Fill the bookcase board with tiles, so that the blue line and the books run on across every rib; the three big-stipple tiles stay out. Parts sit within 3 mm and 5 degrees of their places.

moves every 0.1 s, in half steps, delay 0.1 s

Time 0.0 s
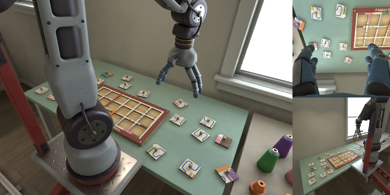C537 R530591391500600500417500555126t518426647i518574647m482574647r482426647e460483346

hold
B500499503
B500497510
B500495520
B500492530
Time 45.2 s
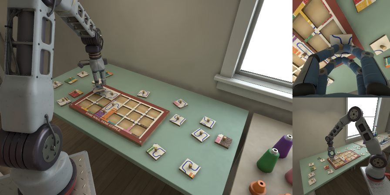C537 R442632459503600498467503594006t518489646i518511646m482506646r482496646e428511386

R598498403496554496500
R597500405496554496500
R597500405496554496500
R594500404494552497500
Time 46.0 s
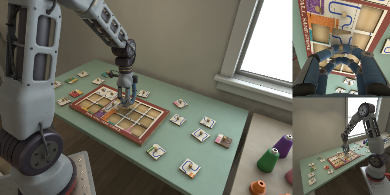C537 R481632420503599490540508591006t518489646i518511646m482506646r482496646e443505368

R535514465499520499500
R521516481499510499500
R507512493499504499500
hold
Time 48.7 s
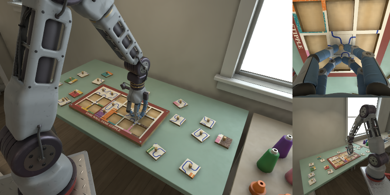C537 R491642411499600500556501583011t518487646i518513646m482508646r482493646e451506366

R500496500t500495500i500505500m500505500r500495500
R500492500t500492500i500508500m500511500r500489500
R501484501t500493500r500488500
R503478500t500497501i500504501
R510476499i500500501r500495501
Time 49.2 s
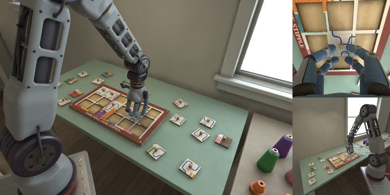C537 R491640411499600500555501583025t518479646i518520646m482517646r482484646e450506365

R521480497500502500500m500502501
R543488496i500499500
R563492491500504500500r500499500
R585496489500506500500
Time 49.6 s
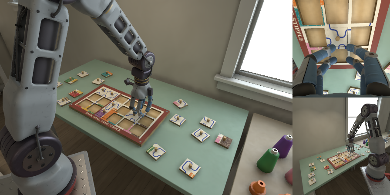C537 R497636410499600500556501583024t518480647i518520647m482520647r482480647e450505363

R600498487500508500500
R609502486500508500500
R614502484500506497500
R612500486500506497500
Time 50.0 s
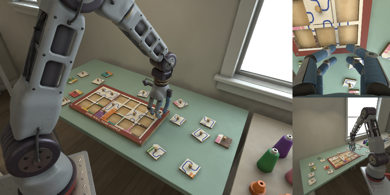C537 R517636407499600500561501579024t518480647i518520647m482520647r482480647e460510364

R604500485500506497500
R587504488500506500500
R568508491500506500500
R543512496
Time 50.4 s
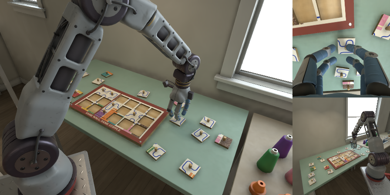C537 R537636405499600500564501577024t518480647i518520647m482520647r482480647e472516365

R523514498
R510512499500500497500
hold
hold
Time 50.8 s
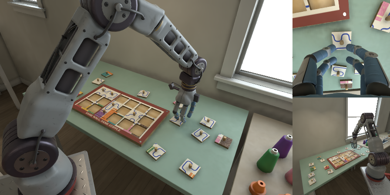C537 R542639404500600500565500576024t518480647i518520647m482520647r482480647e477519366

hold
hold
R496504504
R493508507
R494518505
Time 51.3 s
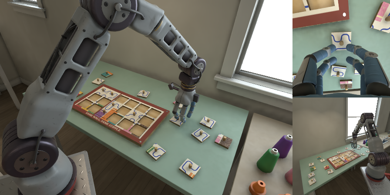C537 R542639405500600500565500576024t518480647i518520647m482520647r482480647e477519366

R499524501
R500522500
R500512500
R500506500
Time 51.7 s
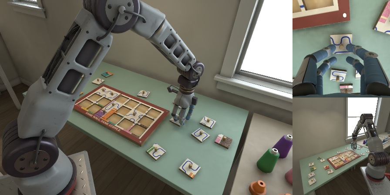C537 R541643405500600500565500576024t518480647i518520647m482520647r482480647e478521367

hold
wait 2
Rt500504500i500496500m500496500r500504500
Rt500506500i500495500m500494500r500505500
Ri500495500r500505500
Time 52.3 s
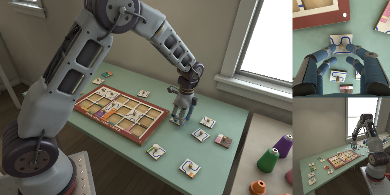C537 R541644405500600500565500576023t518480647i518519647m482520647r482480647e479521367

Rt500506500i500495500m500494500r500506500
Rt500506500i500495500m500494500r500506500
Rt500506500i500495500m500494500r500506500
Rt500501500i500499500m500494500r500506500
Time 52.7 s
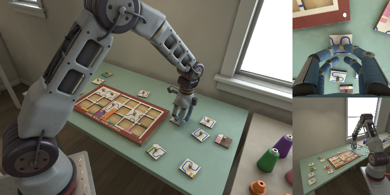C537 R541644405500600500565500576010t518488647i518514647m482513647r482487647e479521367

Rt500500499m500494499r500506499
Ri500500499m500495500r500506500
Rt500508497i500490497m500493497r500506497
Rt500514495i500483493m500487493r500513493
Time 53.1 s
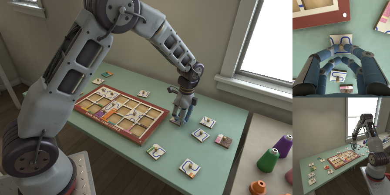C537 R541644405500600500565500576010t518488647i518514647m482507647r482493647e479521367

Rt500517493i500478490m500481489r500518489
hold
Ri500478490
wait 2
R500486500
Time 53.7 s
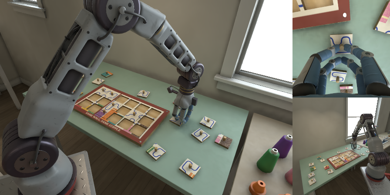C537 R541644405500600500565500576006t518491647i518513647m482505646r482495645e479521367

R499470501
R491454503499508501500
R481452506499518501500
R461458514497534500500
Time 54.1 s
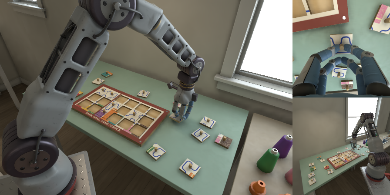C537 R540637405500600500568500574006t518491647i518513647m482505646r482495645e476519366

R441472519494550500500
R421486527493568501500
R410494532494582503500
R400498539493590504500
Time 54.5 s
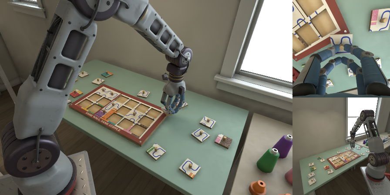C537 R527632410499600497591502542006t518491647i518513647m482505646r482495645e468514366

R394498541494594505500
R395500543494592505500
R404500540496588507500
R421504535497574506500
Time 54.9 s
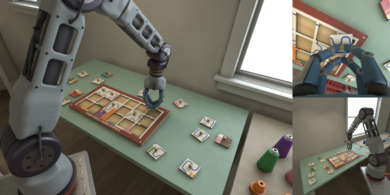C537 R506632418493600495598506479006t518491647i518513647m482505646r482495645e458510369

R438506527498556504500
R460512518498536504500
R478516512500522503500
R493512504
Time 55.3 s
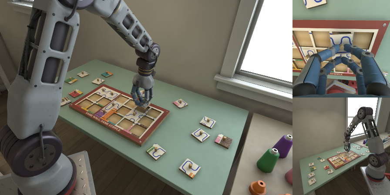C537 R494634423489599497584508446006t518491647i518513647m482505646r482495645e454509371

hold
hold
R501512499
R501522499
R501524499
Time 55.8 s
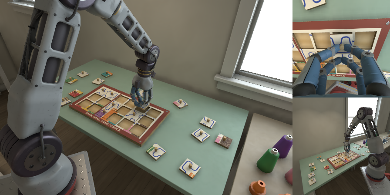C537 R493635423488599497582508444006t518491647i518513647m482505646r482495645e454510372

R500516500
R503510500
R503506500
R500508500502500493500
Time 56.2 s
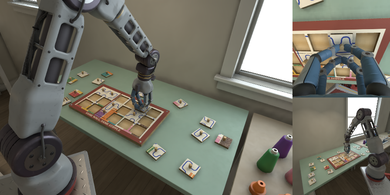C537 R494639423488599497582508444006t518491647i518513647m482505646r482495645e456512374

R494512500502500485500
R493512498503500483500
R493510498503500486500
R496504498502500490500
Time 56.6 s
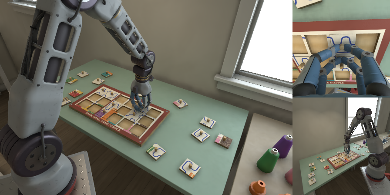C537 R493641423496600499583503444006t518491647i518513647m482505646r482495645e454511373

hold
R500502500t500514494i500478489
hold
hold
hold
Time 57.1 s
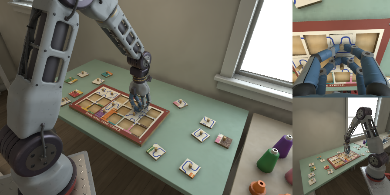C537 R493642423500600500583500444006t518490647i518512647m482505646r482494646e453510373

R500500500t500507497i500488496m500491496r500509496
Rt500500499i500499500m500499500r500501500
Rt500499500i500501500m500501500r500499500
R500500500
Rt500499500i500501499m500501499r500500499
Rr500499500
R500496500t500495500i500505500m500505500r500495500
R500492500t500493500i500508500m500510501r500490501
R500484500t500493500m500511501r500489501
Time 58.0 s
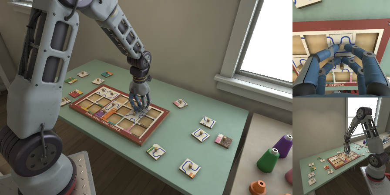C537 R493641423500600500583500444015t518486647i518516647m482509646r482490646e452510373

R501478499i500504500
R509476497i500501500m500505500
R521482494500502500500i500498500r500498500
R543488487
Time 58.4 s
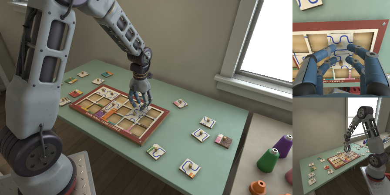C537 R494637423500600500583500444026t518480647i518522647m482519647r482481647e451508371

R564492481500502500500
R586496475500502500500
R600498470500504500500
R612500467500504500500
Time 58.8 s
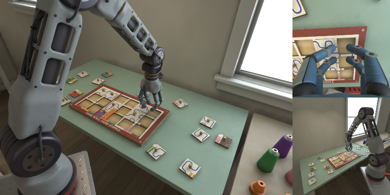C537 R508636419500600500582500443024t518480647i518520647m482520647r482480647e456510369

R616502466500504500500
R617502465500504500500
R617500465
R617500465500504497500
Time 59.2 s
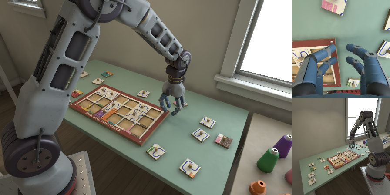C537 R532636412499600500580501440024t518480647i518520647m482520647r482480647e469515368

R617500465500504497500
R613500466500504500500
R606502470500504500500
R589504475
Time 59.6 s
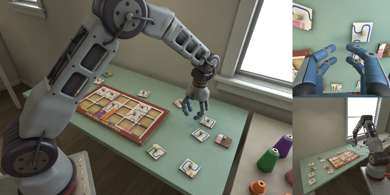C537 R556636405499600500579501438024t518480647i518520647m482520647r482480647e483524366

R569506480
R543512487
R523516492
R509512497500502500500
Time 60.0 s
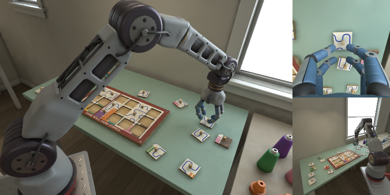C537 R568638401499600500578501438024t518480647i518520647m482520647r482480647e492532365

hold
R500500500
hold
R500502500t500503500i500498500m500498500r500502500
R499512501t500506500i500495500m500495500r500505500
R500524503500498497500i500495500r500505500
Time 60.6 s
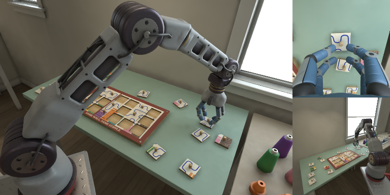C537 R569639401499600500577501437023t518480647i518520647m482520647r482481647e493533365

R500528503t500506500i500495500m500495500r500506500
R500520500500500500500t500506500i500495500m500495500r500506500
R500510500t500506500i500495500m500495500r500506500
Rt500501500i500498500m500495500r500506500
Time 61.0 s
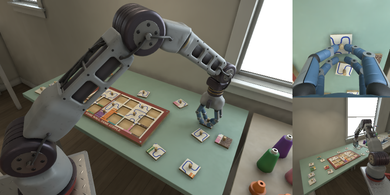C537 R569643401500600500578500437010t518488647i518514647m482514647r482487647e494534366

Ri500500499m500495500r500506500
Rm500495500r500506500
Rt500501499m500495500
Rt500505498i500494498m500496498r500505498
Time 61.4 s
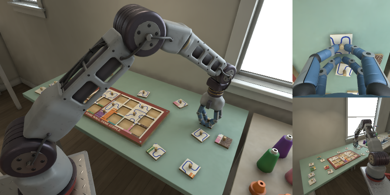C537 R569643401500600500578500437010t518488647i518514647m482509647r482493647e494535366

Rt500509496i500488496m500490495r500510494
Rt500508497m500492495r500509495
Rm500492496
Rm500492496
Rt500508497i500489496r500509496
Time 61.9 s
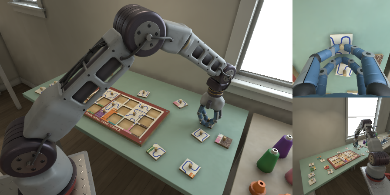C537 R569644401500600500578500437007t518490647i518513646m482507646r482495646e494535366

Rm500491496
R500498500i500488496r500510495
R500486500i500487495m500490495
R499470499t500509496
R490456501500492500500m500489495r500511495
R479452506500484500500i500487495
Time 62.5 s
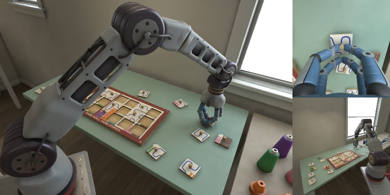C537 R569639401500600500578500437007t518490647i518513647m482507646r482495646e493533366

R457460515500468500500i500486494r500512494
R434474520500452503500t500510496m500488495
R411486528498436504500i500485494
R398494534498426504500r500513494
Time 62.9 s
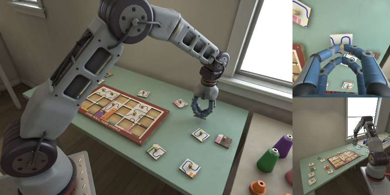C537 R559632404499600500592501460006t518490647i518513646m482507646r482495646e486526366

R387498540497418503500m500487494
R384500542497414503500t500512494i500483492m500485492r500515492
R381500545497412503500t500513494i500481492m500483492r500517491
R382500547498412504500t500514493i500479490m500482490r500518490
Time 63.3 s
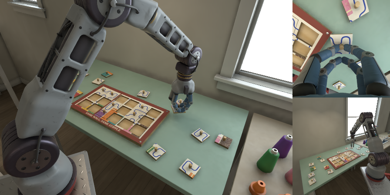C537 R535632412499600497598502518006t518490647i518513646m482506646r482496646e473518368

R381498551497412503500m500482491
R381498551497412503500
R378500554497412503500
R378500554496414501500
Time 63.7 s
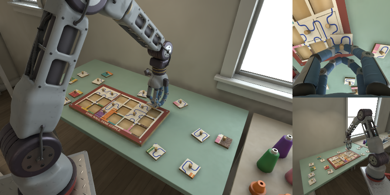C537 R511632422501600494569504572006t518491646i518512646m482506646r482496646e460512371

R375500556497414500500
R373498558497412500500
R371500558497412500500
R368500557497412500500
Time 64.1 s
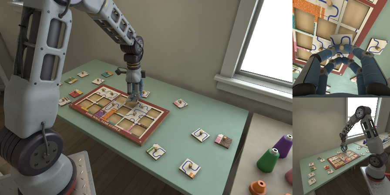C537 R485632434506600493513506599006t518491646i518512646m482506646r482496646e447509375

R366500556499414499500
R366498556499414499500
R369498553500416500500
R375500551500422500500
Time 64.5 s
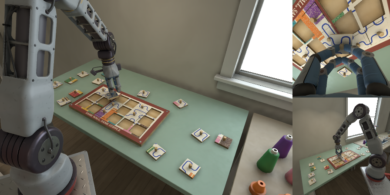C537 R457632445511599496453508588006t518491646i518512646m482506646r482496646e434507378

R394504541500434500500
R417508531500450500500
R448514518500468500500
R471516510501482501500
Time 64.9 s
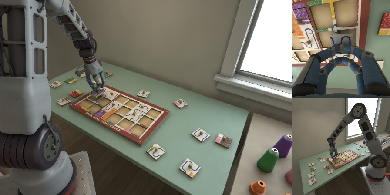C537 R437633453512599501421509560006t518491646i518512646m482506646r482496646e424508381

R490512504501492501500
hold
R500502500
hold
hold
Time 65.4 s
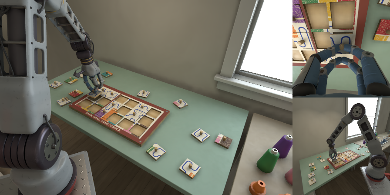C537 R434635454512599502417509556006t518491646i518512646m482506646r482496646e423509382

hold
R499510501
R499520501
R499524501
R500516500501502499500
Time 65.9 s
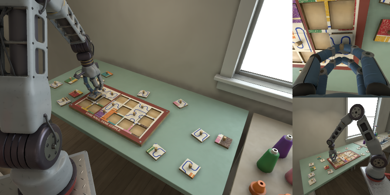C537 R434637454512599502417508556006t518491646i518512646m482506646r482496646e423510384

R497510500
R496506498500500500500
R500508500497500508500
R506512500495500515500
